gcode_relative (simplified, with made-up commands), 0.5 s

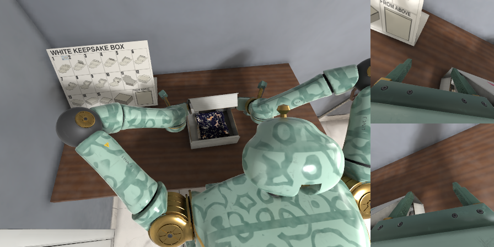R 590 -112 81, 76 -2 -65, -12 -99 -10, 96. L 586 205 82, 71 1 -71, 11 -99 10, 96. Base. Camera 108 194 764, 50 -4 -87, -13 -99 -2

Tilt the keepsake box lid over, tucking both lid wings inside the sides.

T1 G91 G1 X-1.1 Y0.3 Z-1.1 A-0.1 B9.5 C2.2 S98.0
T2 G91 G1 X0.0 Y0.4 Z-1.8 A-0.2 B8.0 C-2.2 S98.4
